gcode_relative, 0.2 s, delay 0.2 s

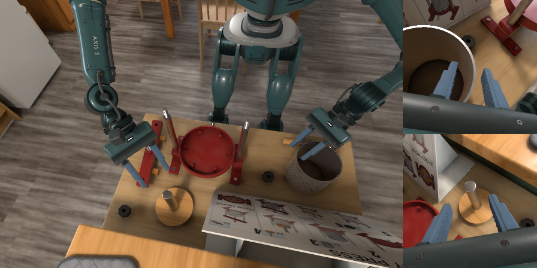R 639 -232 949, 47 56 -68, 77 -64 0, 56. L 471 140 869, 45 -56 -70, -77 -63 0, 38. Base. Camera 806 -60 1472, -49 -13 -86, -19 98 -4

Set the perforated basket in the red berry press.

T2 G91 G1 X0.0 Y0.0 Z0.0 A0.0 B0.0 C0.0 S0.0
